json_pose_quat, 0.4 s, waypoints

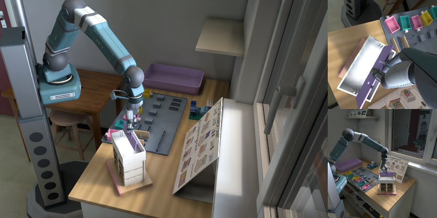R 294 -492 240, -8 -61 -78, 13 77 -62, 0, tips 37 55 116, 21 50 122, 6 40 64. Base. Camera 49 -1319 948, 34 75 -56, 92 -38 5
{"arm": {"position": [0.294, -0.492, 0.240], "rotation": [0.017, -0.077, -0.941, 0.328], "gripper": 0.000, "thumb": [0.037, 0.055, 0.116], "index": [0.021, 0.050, 0.122], "middle": [0.006, 0.040, 0.064]}, "base": [0.000, 0.000, 0.000]}

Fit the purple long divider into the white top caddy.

{"arm": {"position": [0.292, -0.491, 0.237], "rotation": [0.017, -0.078, -0.941, 0.328], "thumb": [0.032, 0.057, 0.116], "index": [0.021, 0.049, 0.122]}}
